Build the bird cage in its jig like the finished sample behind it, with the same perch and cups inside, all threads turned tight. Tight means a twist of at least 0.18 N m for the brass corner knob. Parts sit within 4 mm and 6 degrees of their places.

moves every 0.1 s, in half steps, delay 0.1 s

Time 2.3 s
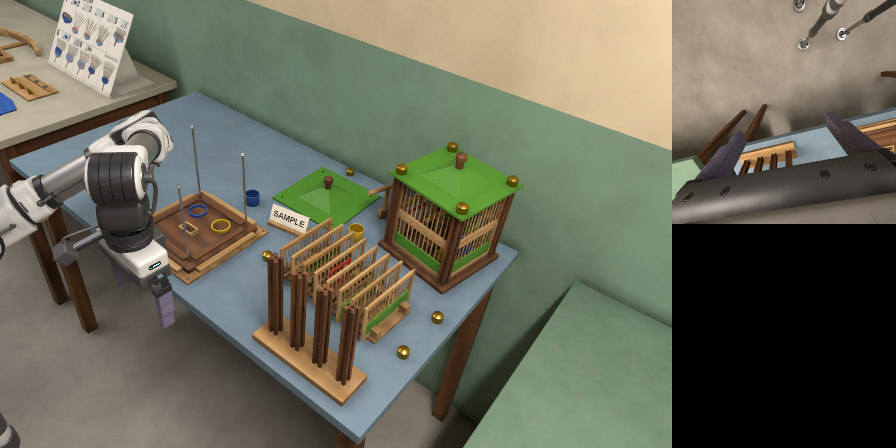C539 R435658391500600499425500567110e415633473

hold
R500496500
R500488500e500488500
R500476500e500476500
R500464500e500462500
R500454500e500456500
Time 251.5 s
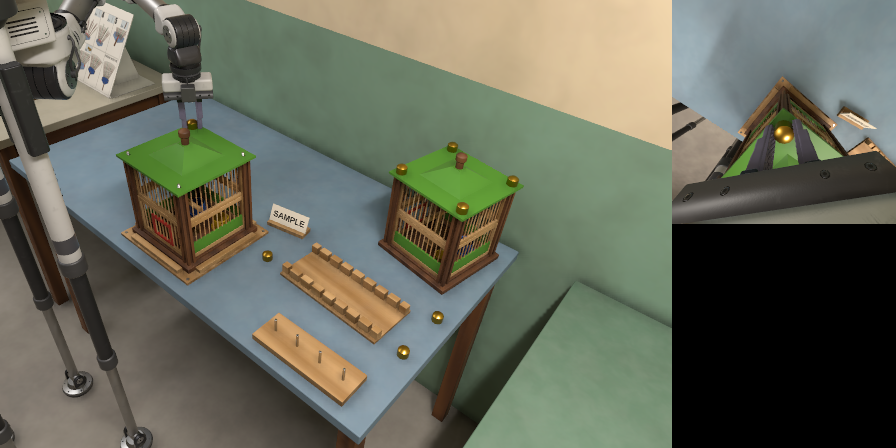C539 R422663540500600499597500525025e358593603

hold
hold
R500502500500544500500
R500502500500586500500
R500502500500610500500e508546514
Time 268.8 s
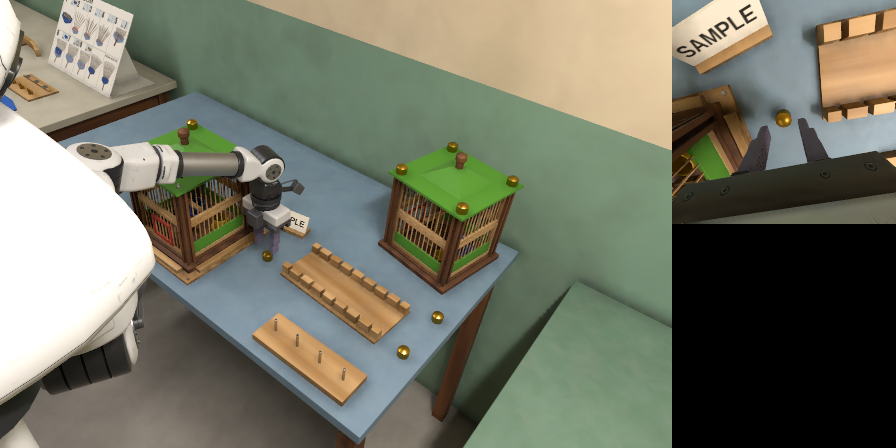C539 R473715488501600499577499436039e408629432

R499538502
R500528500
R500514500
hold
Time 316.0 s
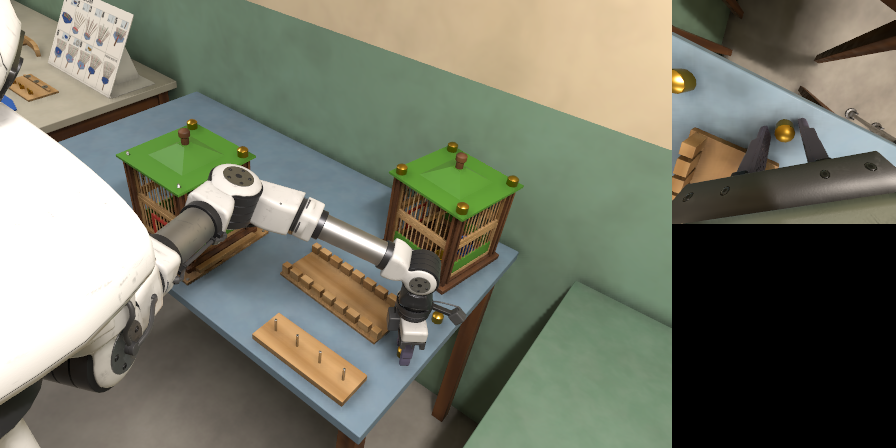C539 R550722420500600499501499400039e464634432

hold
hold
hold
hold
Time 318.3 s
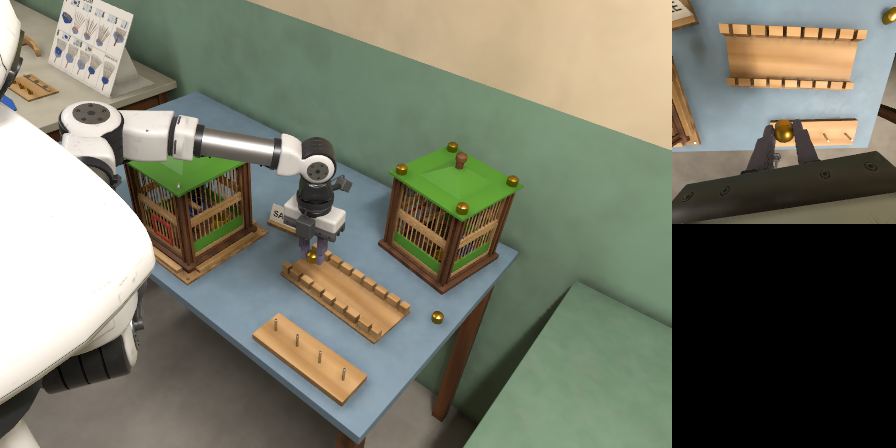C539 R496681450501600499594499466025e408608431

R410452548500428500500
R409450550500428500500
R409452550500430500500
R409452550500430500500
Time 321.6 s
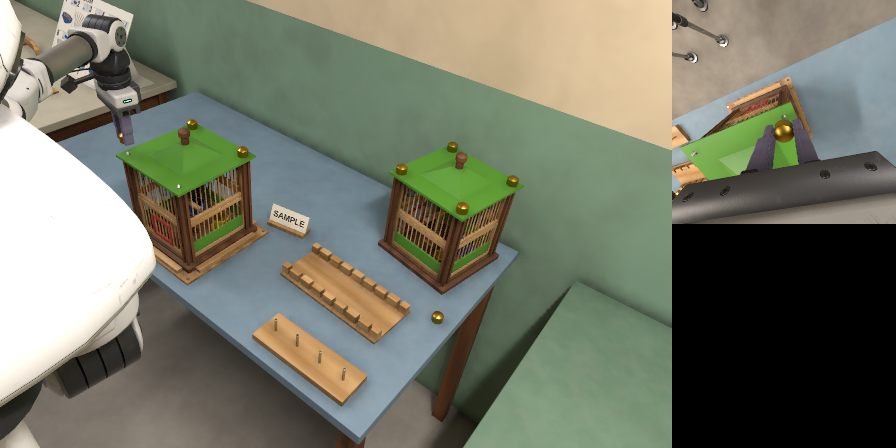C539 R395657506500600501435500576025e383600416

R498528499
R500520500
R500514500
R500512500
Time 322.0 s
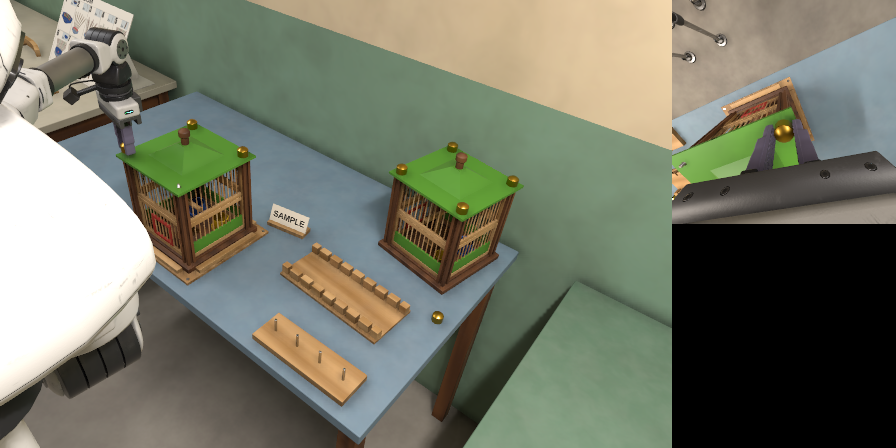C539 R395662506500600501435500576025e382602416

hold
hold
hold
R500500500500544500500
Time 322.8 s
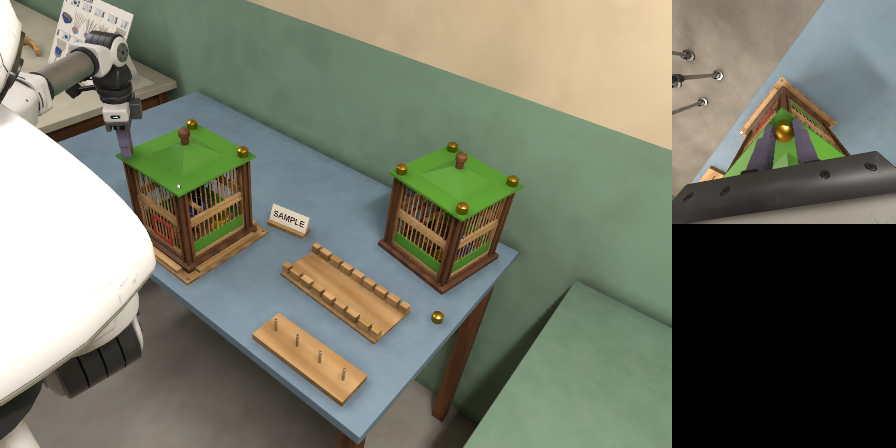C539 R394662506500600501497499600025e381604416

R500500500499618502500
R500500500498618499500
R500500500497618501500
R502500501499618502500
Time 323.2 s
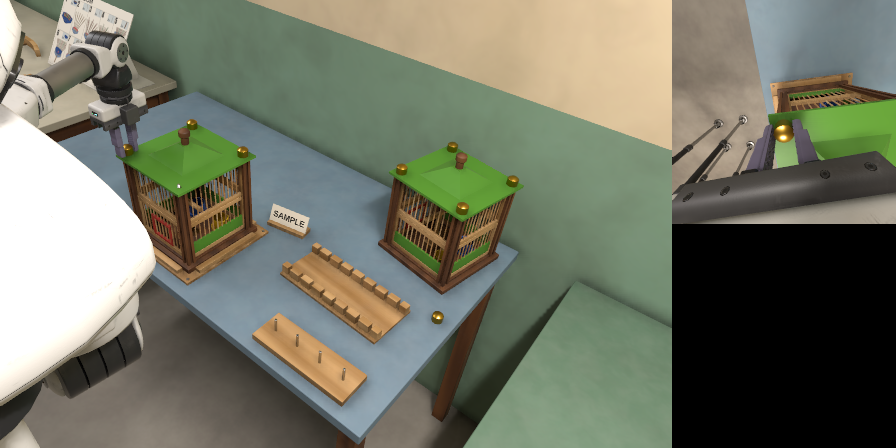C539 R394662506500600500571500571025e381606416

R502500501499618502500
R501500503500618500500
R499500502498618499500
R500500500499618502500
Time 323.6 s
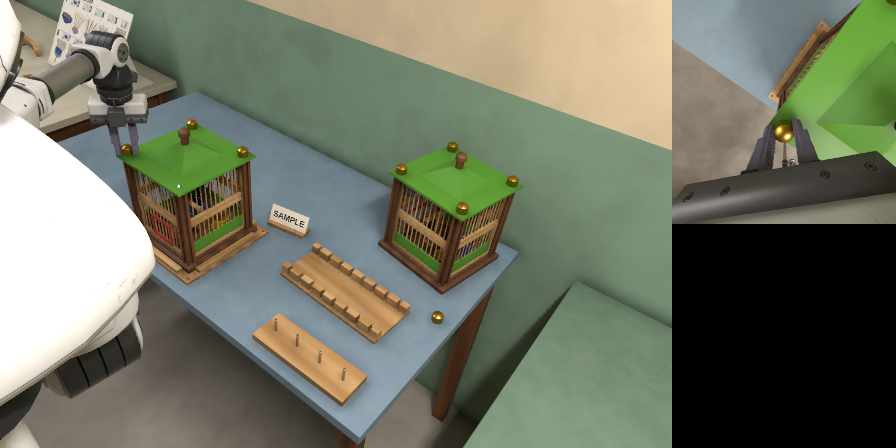C539 R394662506500600500600500498025e380607416

R502500501499618502500
R502500501500618500500
R502502501498618499500
R502502501500620500500
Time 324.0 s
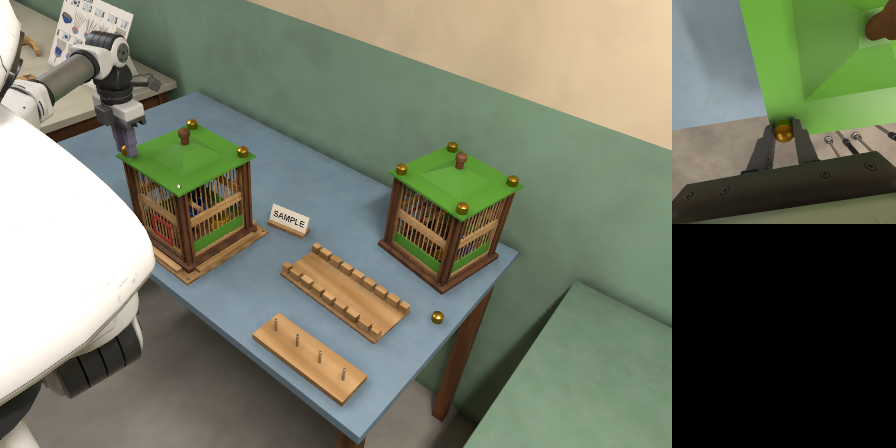C539 R394662506500600501568501426025e380608416

R502502501500620500500
R502502501500618500500
R502502501499618502500
R502502501499618502500
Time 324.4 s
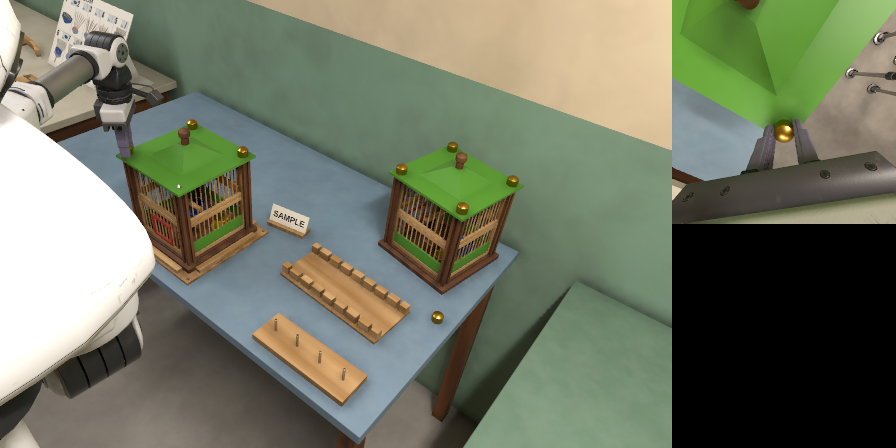C539 R394663506500600501493501400025e380610416

R502502501497618501500
R502502501498618499500
R502502501498618499500
R502502501500618500500
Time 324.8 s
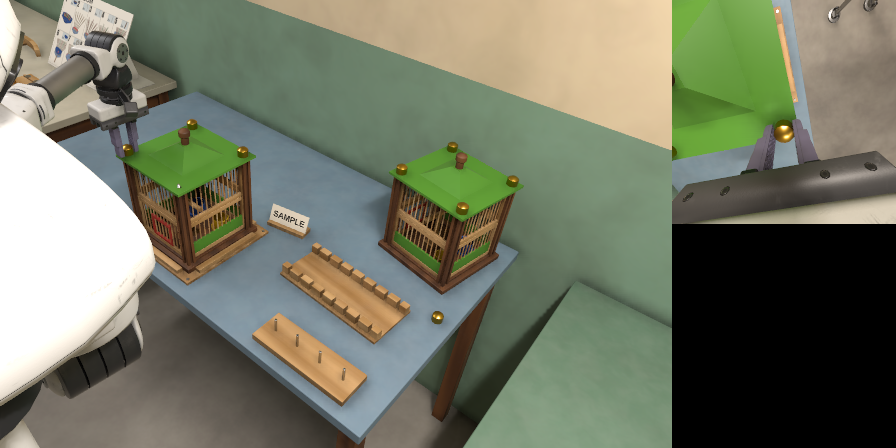C539 R394663506500600501423501436025e380611416

R502502501500614500510
R502502501500590500508
R502502501500558500500
hold
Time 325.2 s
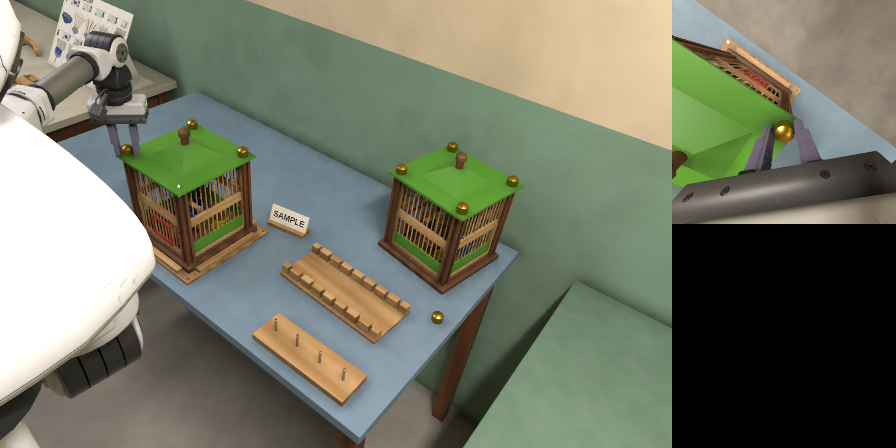C539 R395663506501600501400501494035e380611416

R498500499500494500500
R498498499500448500500
R500500500500406500500
R500500500500384500500
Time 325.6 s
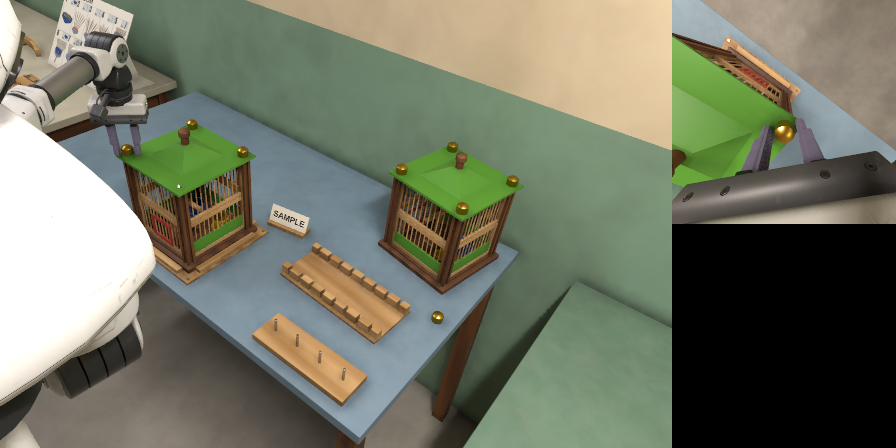C539 R395663506501600501406501465033e380611416

R500500500500380500500
R498498499500380500500
R500500500501380498500
R500500500501382498500
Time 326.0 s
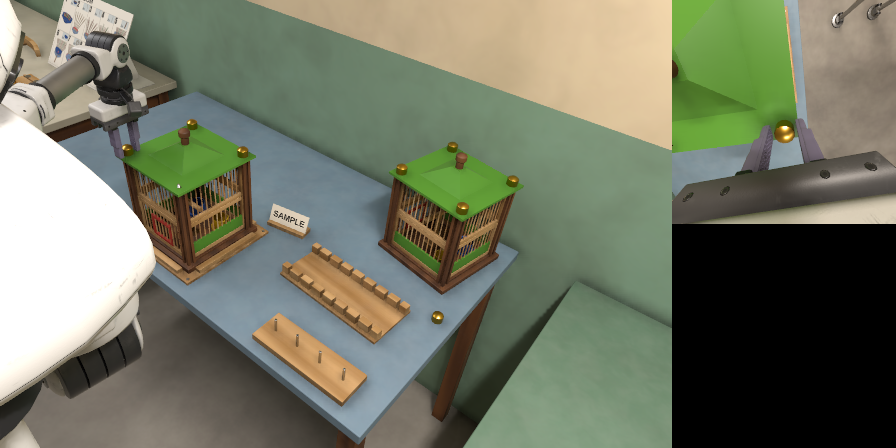C539 R395663506500600501462501408033e380610416

R500500500501382498500
R500500500500380500500
R500500500502380501500
R500500500502380501500
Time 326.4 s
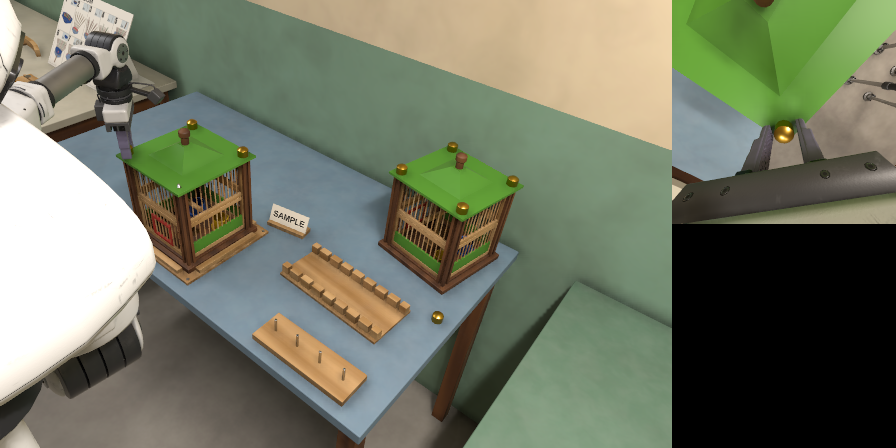C539 R395663506500600501541501409033e380609416

R500500500501380498500
R500500500501380498500
R500500500500382500500
R500500500500382500500
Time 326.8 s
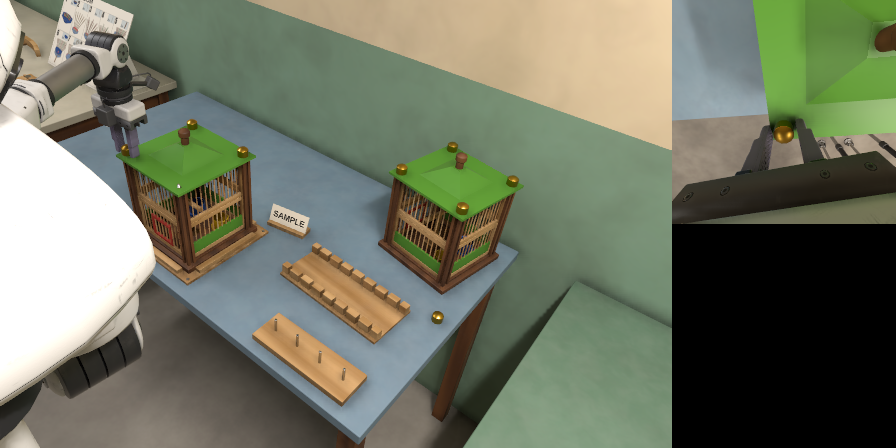C539 R394663506500600501595500468033e380607416

R500500500500380500500
R500500500503380499500
R500500500502380501500
R500500500500380500500
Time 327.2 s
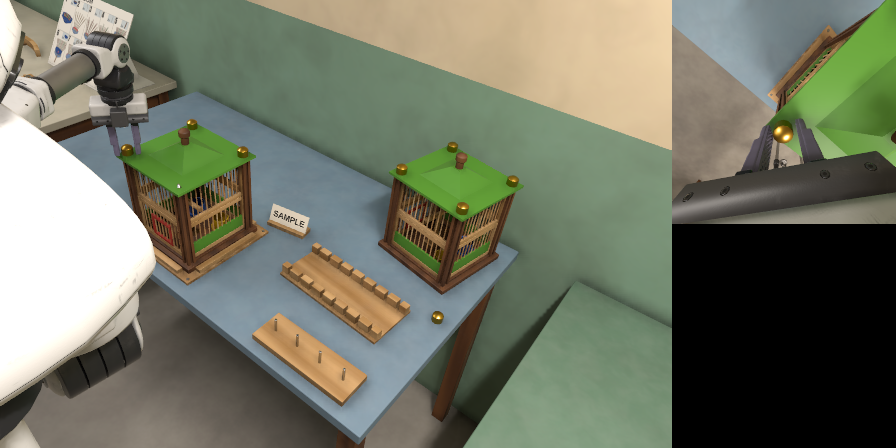C539 R394663506500600501588500547033e381606416

R502500501501380498500
R500500500501382498500
R498500499500382500500e500500500
R500500500500380500500
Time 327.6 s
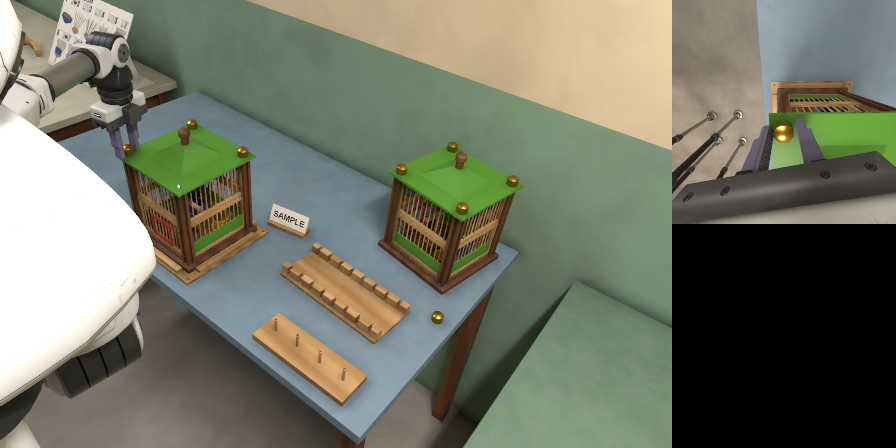C539 R394663506500600500526500597033e381605416

R500502500500380500500
R500500500502380501500
R500498500503380499482
R500500500501380498500
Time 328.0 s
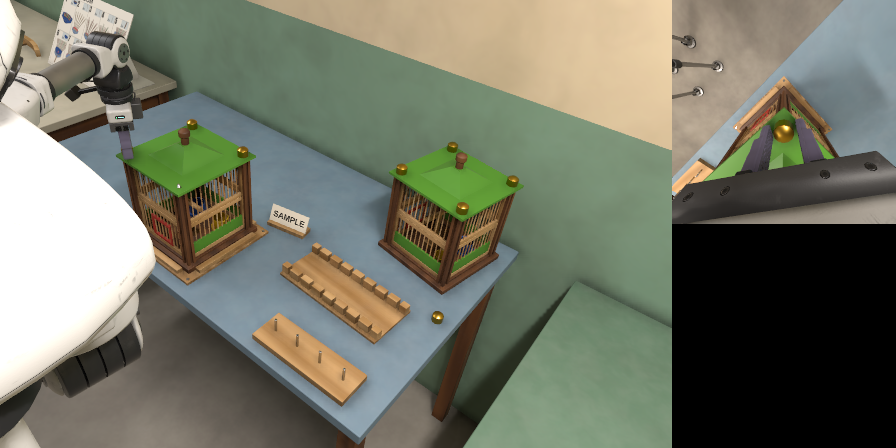C539 R395663506500600501447499584033e381603416

R500500500501388498500
R500500500500426500500
hold
hold
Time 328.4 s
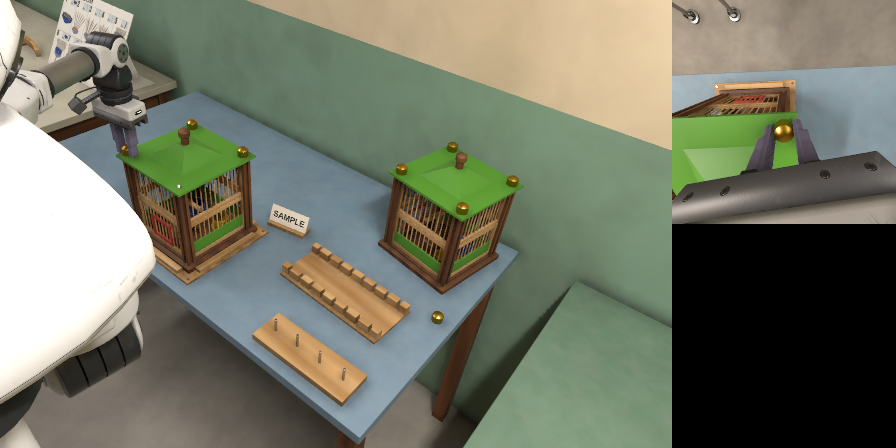C539 R395663506500600501411500546025e382602416

hold
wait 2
R500500500500544500500
R500500500500590500500
R500500500499616502500
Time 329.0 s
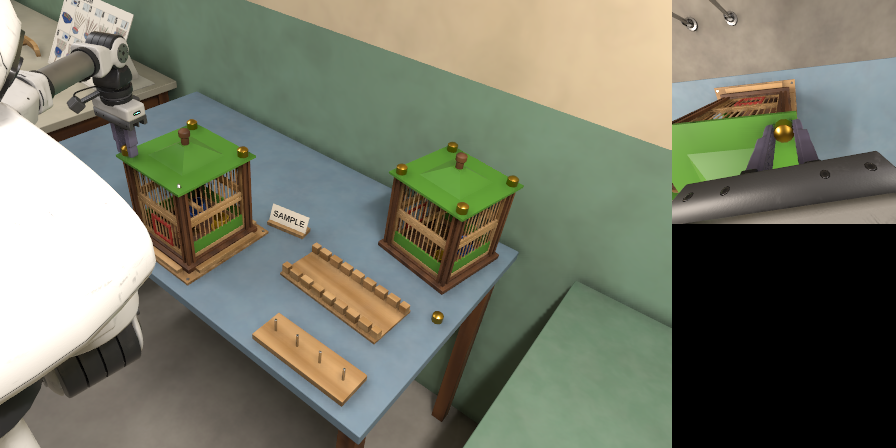C539 R395663506501600501427500569025e381603416

R500500500499618502500
R500500500499618502500
R500500500500618500500
R499500502500618500500
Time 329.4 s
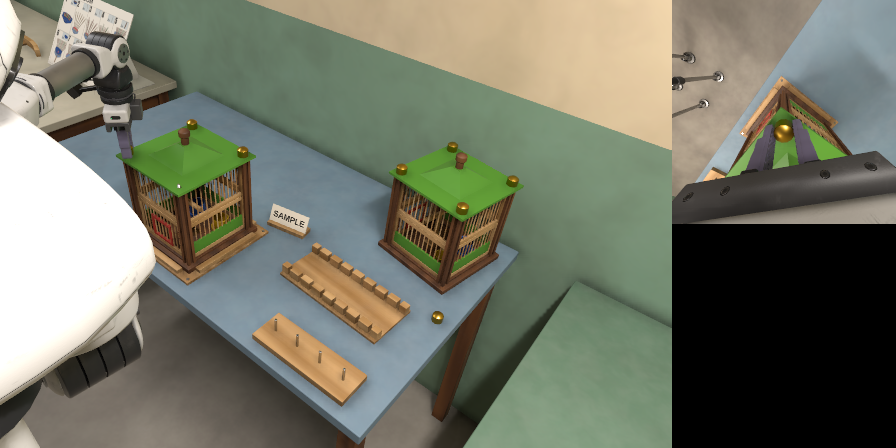C539 R395663506500600500499500600025e381605416

R499500502500618500500
R499500502499618502500
R499500502501618503500
R499500502501618503500
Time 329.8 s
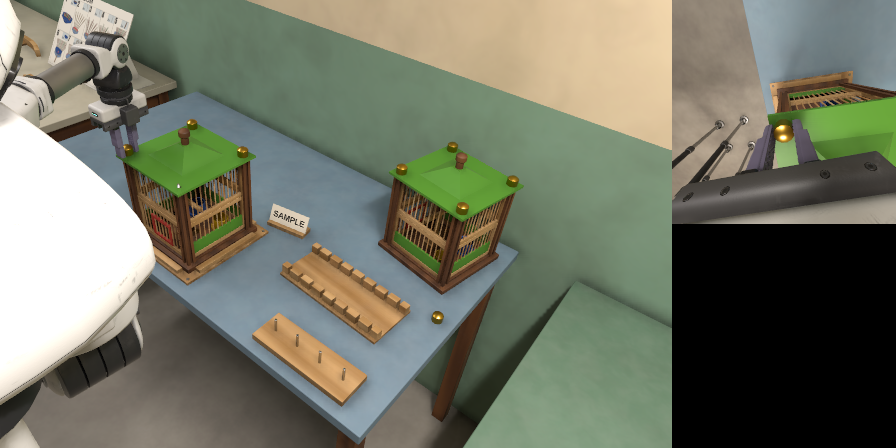C539 R394663506500600501572500569025e380606416

R499500502500618500500
R501500503500618500500
R501500503500616500500
R501500503500618500500
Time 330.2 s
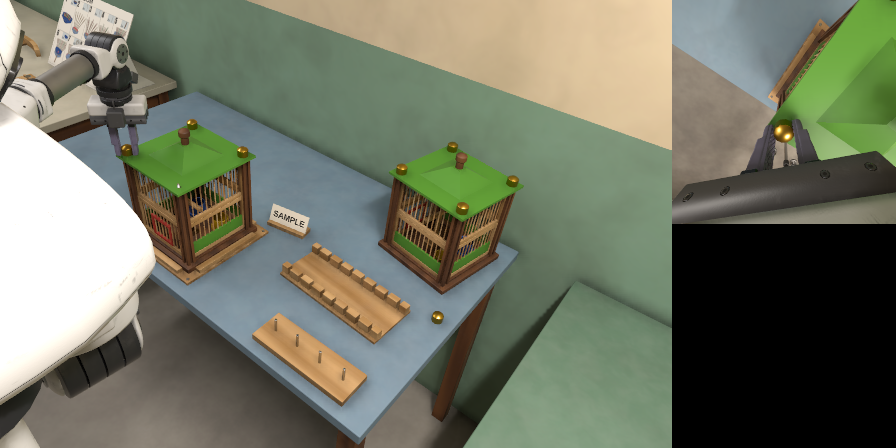C539 R394663506501600501600500496025e380608416

R501500503499618502500
R502500501501618503500
R502500501502618501500
R504500501500618500500
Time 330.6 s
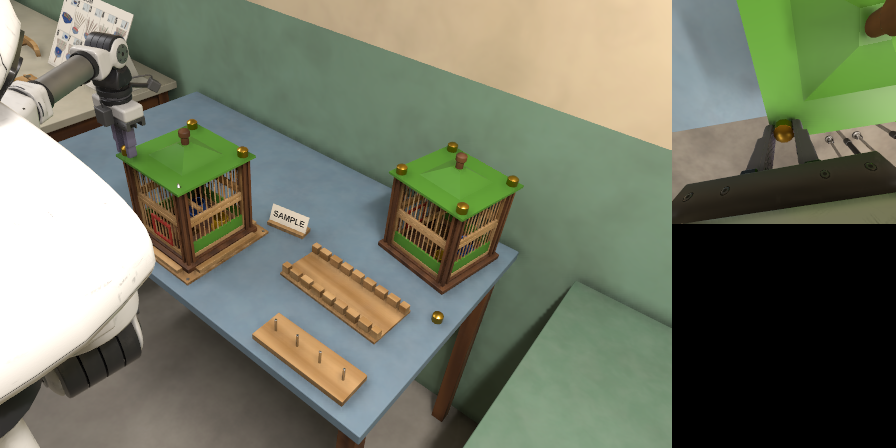C539 R394663506500600501566501425025e379609416

R504500501499618502500
R504500501499618502500
R504500501500618500500
R504500500500618500500
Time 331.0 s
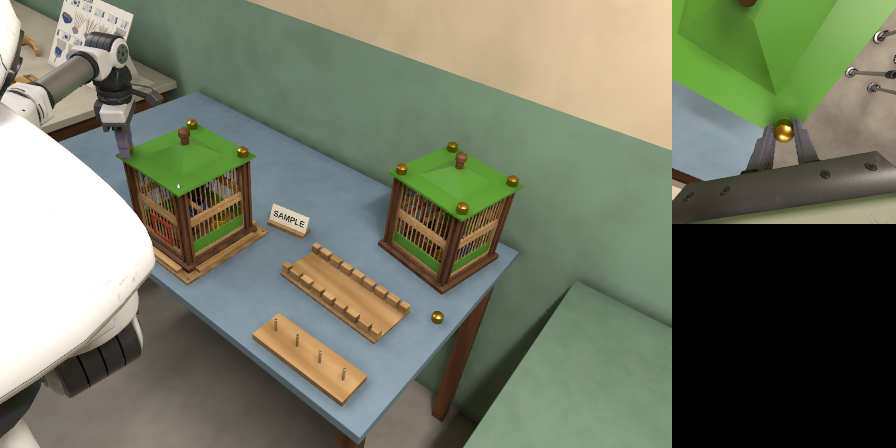C539 R394663506500600501492501400025e380610416

R504500500498618499500
R503500499498618499500
R503500499500618500500
R503500499499618502500
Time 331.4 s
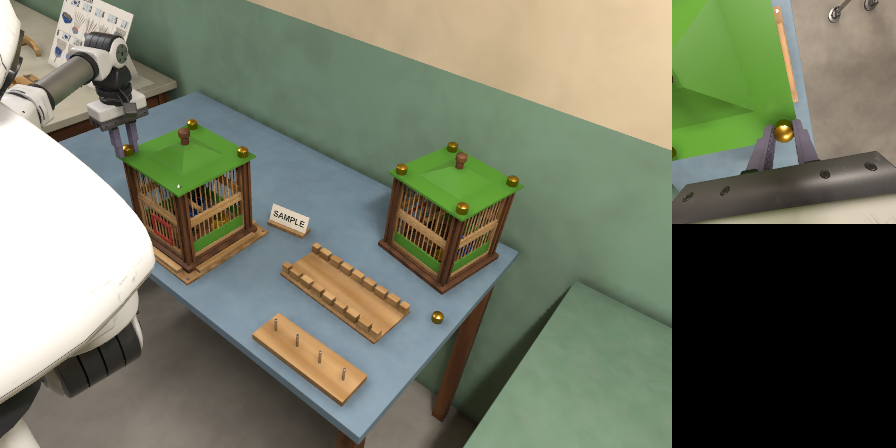C539 R394663506501600501422501437025e379611416

R503500499499614502510
R503500499497590501508
R503500499498558499500
hold
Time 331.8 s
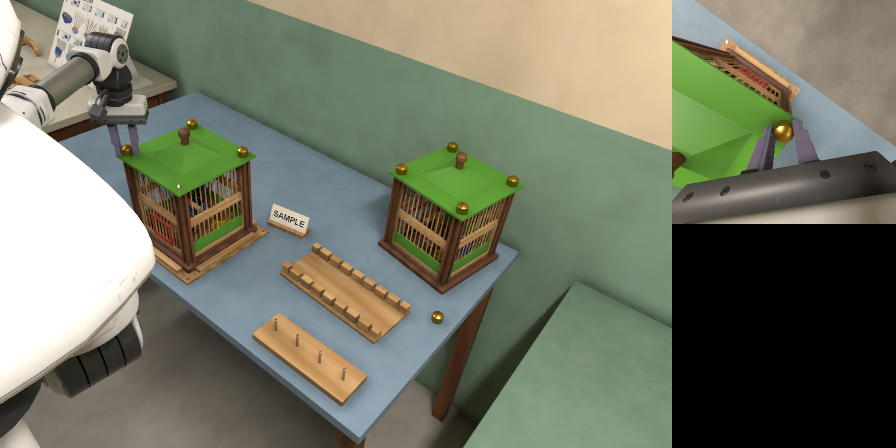C539 R395663506501600500400501494035e380611416

R500500500500492500500
R500500500500446500500
R500500500500408500500
R500500500500386500500
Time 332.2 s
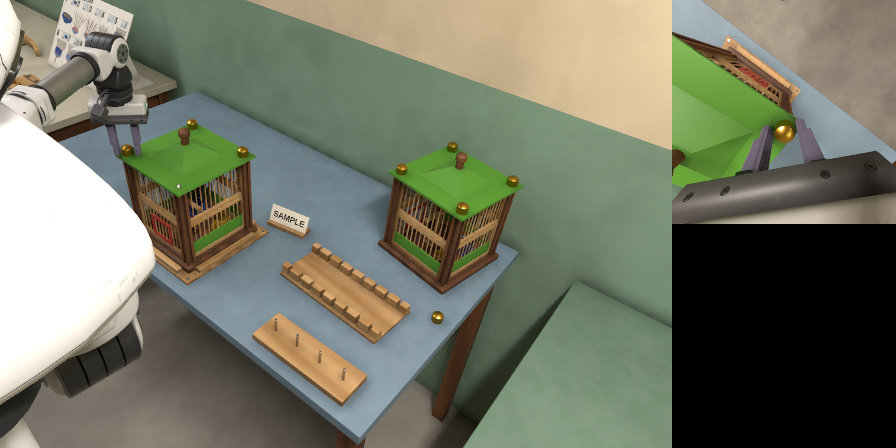C539 R395663506501600500406501466033e380611416

R500500500501380498500
R500500500501380498500
R500500500500380500500
R500500500500380500500
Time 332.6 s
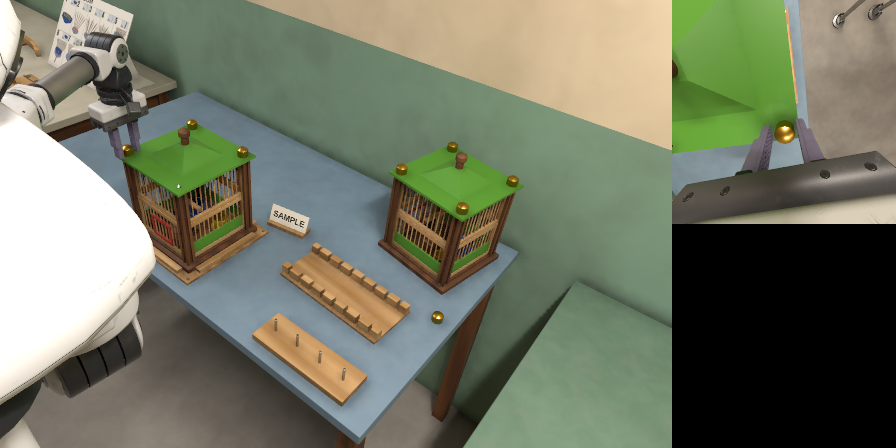C539 R395663506501600501461501408033e380610416

R500500500501380498500
R500500500501382498500
R500500500500382500500
R500500500500380500500
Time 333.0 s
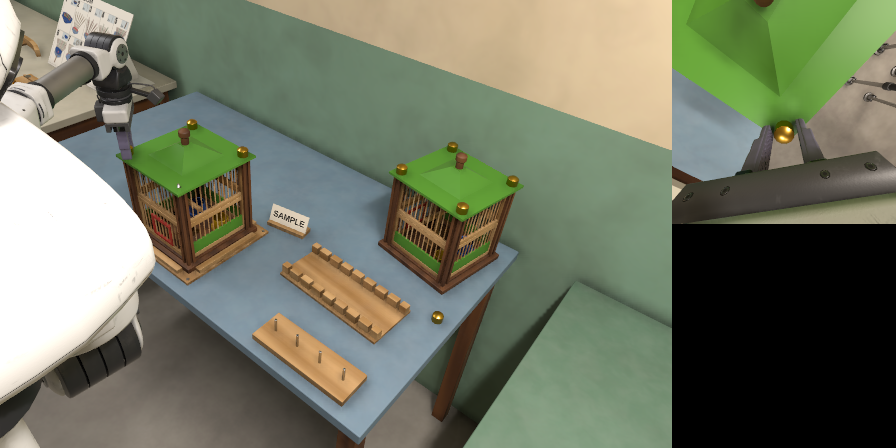C539 R395663506501600501541500409033e380609416

R500500500500380500500
R500500500501380498500
R500500500501380498500
R498500499500380500500
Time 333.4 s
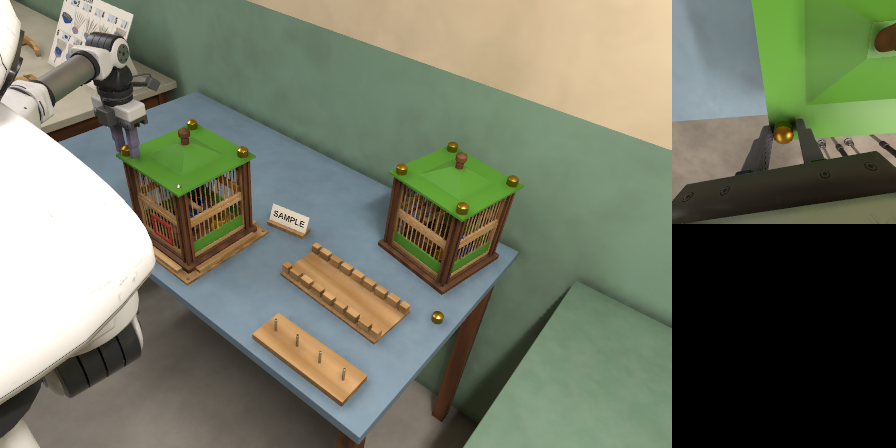C539 R395663506501600501595499468033e380608416

R500500500500382500500
R502500501502382501500
R500500500502380501500
R498500499501380498500
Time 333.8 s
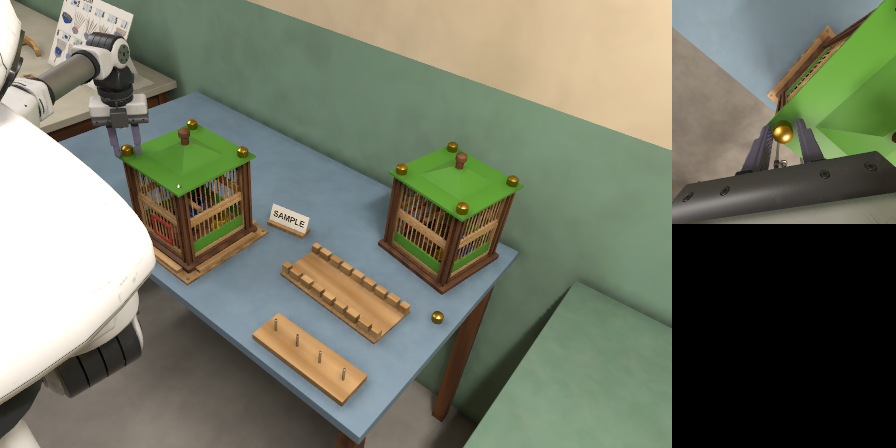C539 R395663506500600501588500547033e380606416

R500500500501380498500
R500500500501380498500
R500500500500380500500e502498501
R500500500500382500500
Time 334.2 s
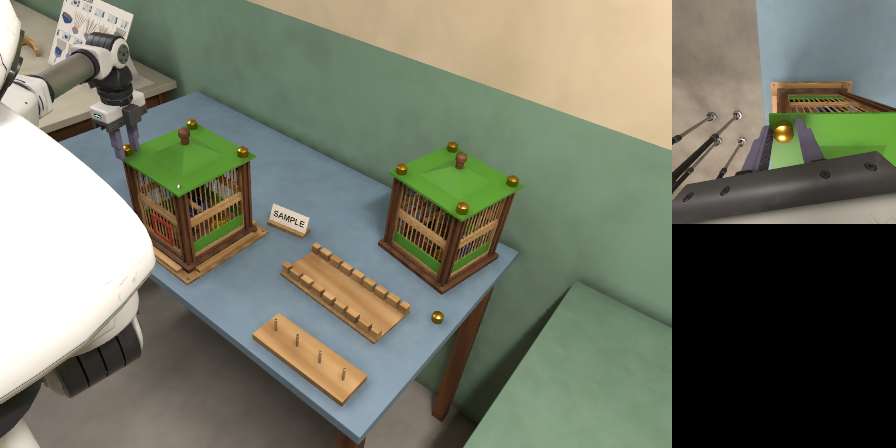C539 R394663506500600501525499597033e381605416

R502500501501382498500
R500500500501380498500
R500500500501380498481
R500500500500380500500
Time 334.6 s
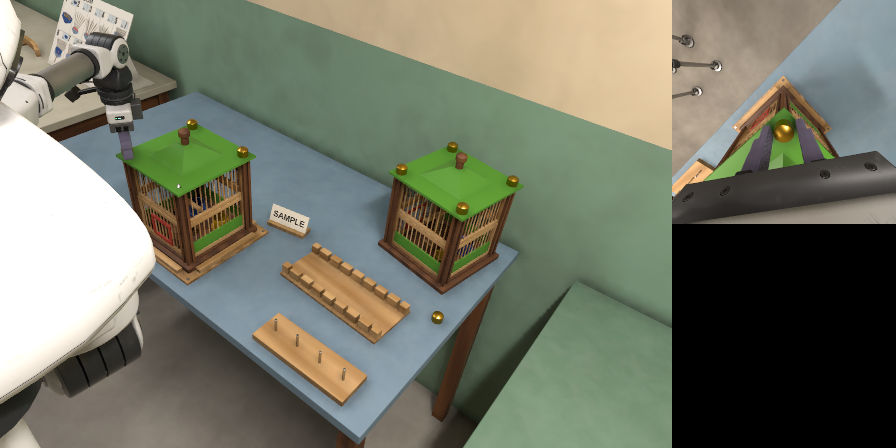C539 R394663506501600501447500585033e381604416

R500498500500388500500
R500500500500426500500
hold
hold
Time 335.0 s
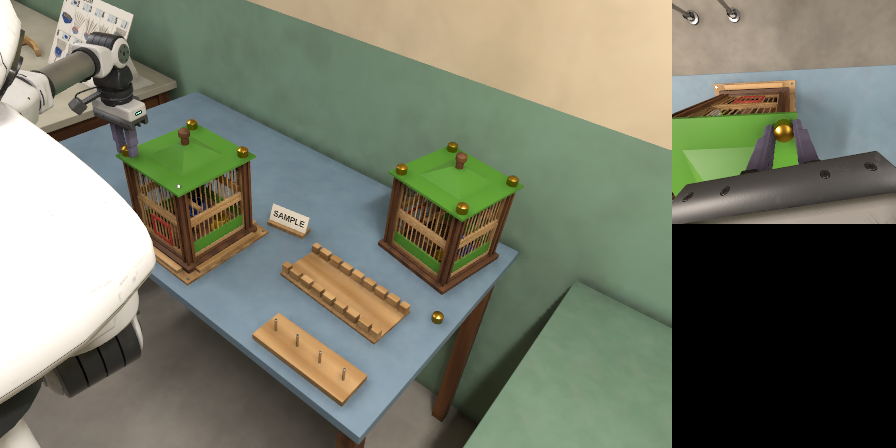C539 R394663506500600501411500546025e382602416

hold
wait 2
R501500498498544499500
R501500498498588499500
R501500498498616499500
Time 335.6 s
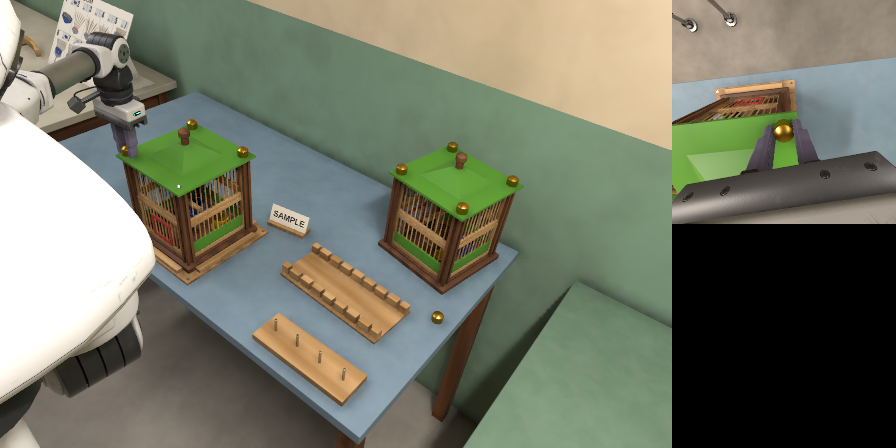C539 R395663506500600500427500569025e382603416

R500500500500618500500
R500500500500618500500
R500500500497618501500
R500500500497618501500
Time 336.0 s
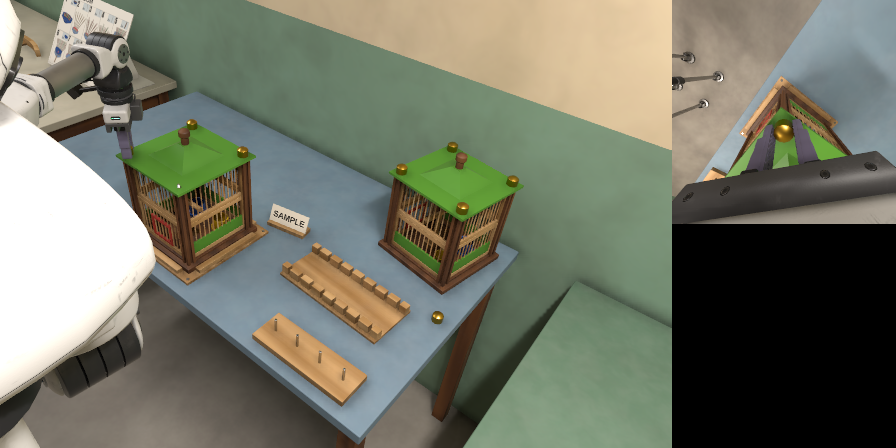C539 R395663506500600500500500600025e381605416

R499500502499618502500
R499500502500618500500
R499500502500618500500
R499500502500616500500
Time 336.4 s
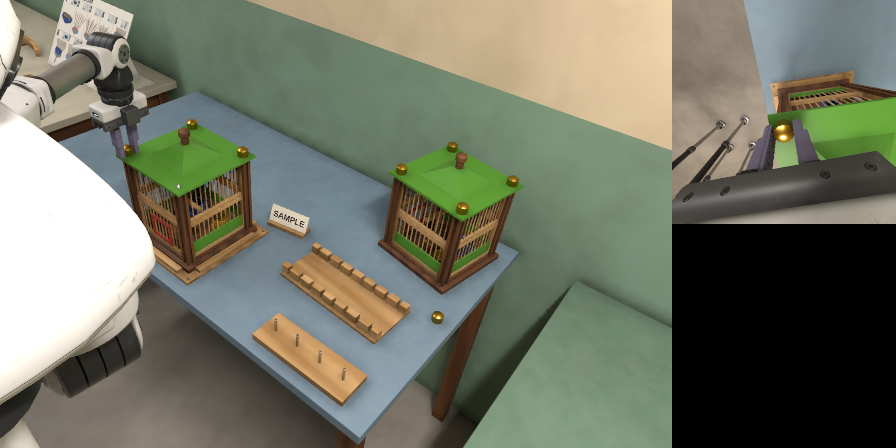C539 R395663506500600500572500569025e381606416

R499500502499616502500
R499500502499618502500
R501502503499618502500
R501502503499618502500
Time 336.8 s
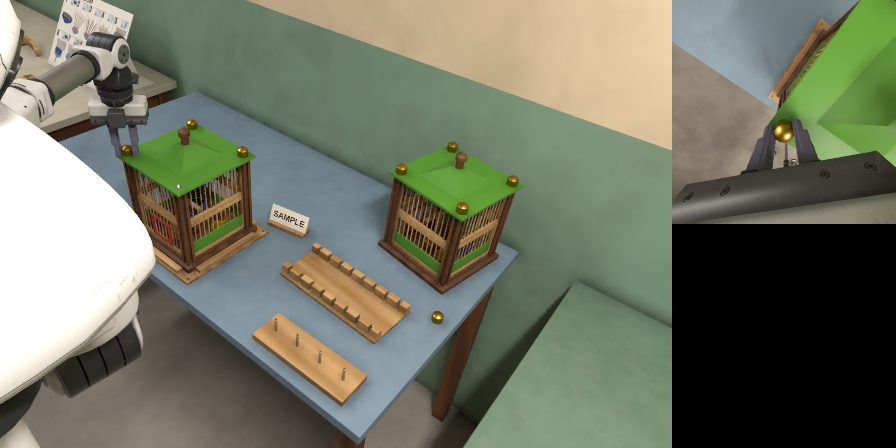C539 R394663506499600501600501496025e380608416

R501502503499618502500
R501502503499618502500
R501502503500618500500
R502502501500618500500
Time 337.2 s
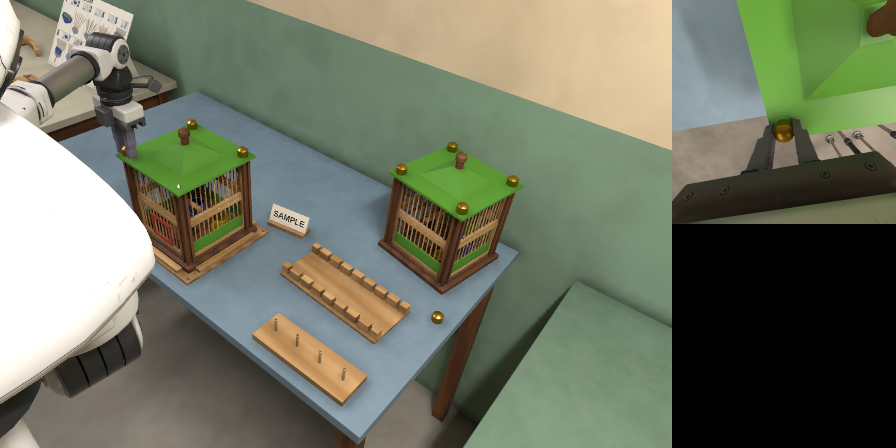C539 R394663506500600501567501425025e380609416

R504502501499618502500
R504502501499618502500
R504502501497618501500
R504502501498620499500
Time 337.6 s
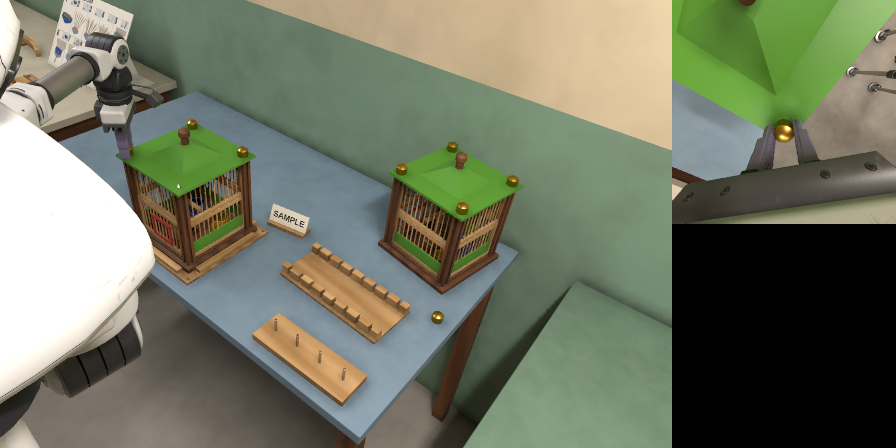C539 R394663506499600501492501400025e379610416

R504502500498620499500
R504502500500618500500
R503502499500618500500
R503502499497618501500
